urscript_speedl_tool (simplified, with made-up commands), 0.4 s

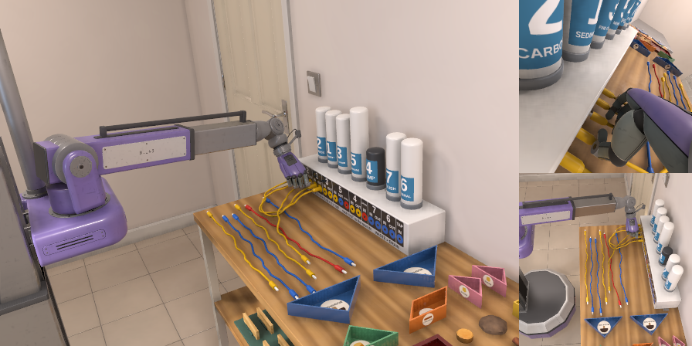R 68 736 1620, 11 98 19, 42 13 -90, 7, tips 19 29 104, 18 65 105, 7 36 86, -9 31 78, -18 32 70. Base. Camera 767, -4 38 92, 99 11 0

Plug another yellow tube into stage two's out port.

speedl(in_tool([0.000, 0.000, 0.000, 0.00, 0.00, 0.00]), a=5)
rq_move(255)
set_thumb([0.002, 0.007, 0.000])
set_index([0.003, -0.010, -0.002])
set_middle([0.000, 0.000, 0.000])
set_ring([0.000, 0.000, 0.000])
set_little([0.000, 0.000, 0.000])
set_base([0.000, 0.000, 0.000])
